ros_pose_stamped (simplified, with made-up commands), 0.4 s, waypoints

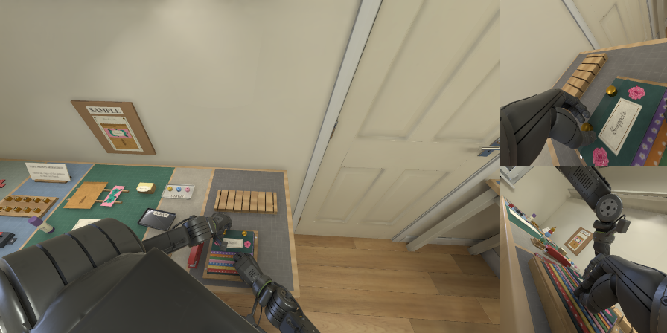R 271 205 39, 17 63 -76, 20 73 65, 0, tips 7 35 101, 17 35 103, 3 42 106, -10 42 102, -23 40 92. L 339 301 52, 0 -1 -100, -99 -15 0, 21, tips 13 -22 105, 20 -56 105, 5 -56 105, -8 -34 55, -18 -33 50. Base. Head 33 46. Camera 118 46 739, 58 38 -72, 54 -84 0
right_pose: {position: {x: 0.2707, y: 0.2052, z: 0.0387}, orientation: {x: 0.125, y: 0.930, z: 0.342, w: 0.047}}
right_gripper: {position: 0.0000}
right_thumb: {thumb_x: 0.0074, thumb_y: 0.0351, thumb_z: 0.1007}
right_index: {index_x: 0.0167, index_y: 0.0346, index_z: 0.1026}
right_middle: {middle_x: 0.0029, middle_y: 0.0425, middle_z: 0.1061}
right_ring: {ring_x: -0.0104, ring_y: 0.0417, ring_z: 0.1018}
right_little: {little_x: -0.0232, little_y: 0.0403, little_z: 0.0917}
left_pose: {position: {x: 0.3392, y: 0.3011, z: 0.0520}, orientation: {x: 0.759, y: -0.651, z: 0.006, w: 0.005}}
left_gripper: {position: 0.0214}
left_thumb: {thumb_x: 0.0125, thumb_y: -0.0222, thumb_z: 0.1049}
left_index: {index_x: 0.0198, index_y: -0.0561, index_z: 0.1052}
left_middle: {middle_x: 0.0055, middle_y: -0.0563, middle_z: 0.1053}
left_ring: {ring_x: -0.0083, ring_y: -0.0337, ring_z: 0.0555}
left_little: {little_x: -0.0180, little_y: -0.0328, little_z: 0.0499}
base: {forward: 0.0000, left: 0.0000, turn_left: 0.000}
head: {pan: 0.572, tilt: 0.802}

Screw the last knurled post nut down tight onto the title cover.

right_pose: {position: {x: 0.2706, y: 0.2046, z: 0.0373}, orientation: {x: 0.126, y: 0.930, z: 0.341, w: 0.046}}
right_thumb: {thumb_x: 0.0087, thumb_y: 0.0339, thumb_z: 0.1012}
right_index: {index_x: 0.0177, index_y: 0.0360, index_z: 0.1030}
right_middle: {middle_x: 0.0035, middle_y: 0.0388, middle_z: 0.1043}
right_ring: {ring_x: -0.0104, ring_y: 0.0418, ring_z: 0.1018}
right_little: {little_x: -0.0232, little_y: 0.0395, little_z: 0.0910}
left_pose: {position: {x: 0.3365, y: 0.3040, z: 0.0515}, orientation: {x: 0.693, y: -0.721, z: 0.001, w: 0.000}}
left_gripper: {position: 0.0090}
left_thumb: {thumb_x: 0.0133, thumb_y: -0.0342, thumb_z: 0.1015}
left_index: {index_x: 0.0193, index_y: -0.0510, index_z: 0.1042}
left_middle: {middle_x: 0.0055, middle_y: -0.0510, middle_z: 0.1035}
left_ring: {ring_x: -0.0084, ring_y: -0.0337, ring_z: 0.0537}
left_little: {little_x: -0.0179, little_y: -0.0328, little_z: 0.0488}
base: {forward: -0.0001, left: -0.0001, turn_left: 0.000}
